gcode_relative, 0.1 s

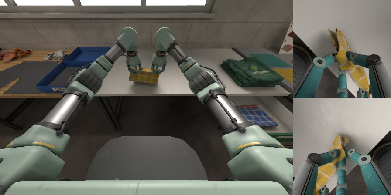R 683 -71 953, 28 4 -96, -96 -1 -28, 3, tips 0 -13 147, 7 4 147, -7 3 148. L 682 74 953, 28 -3 -96, 96 1 28, 6, tips 0 15 145, 5 -3 146, -10 -5 146. Base. Head 0 49. Camera 106 0 1341, 66 0 -75, 0 -100 0

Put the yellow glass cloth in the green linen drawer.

T1 G91 G1 X-1.2 Y0.6 Z4.9 A0.0 B-0.6 C0.4 S34.6
T2 G91 G1 X-0.7 Y-0.2 Z5.0 A0.0 B-0.7 C0.0 S22.4
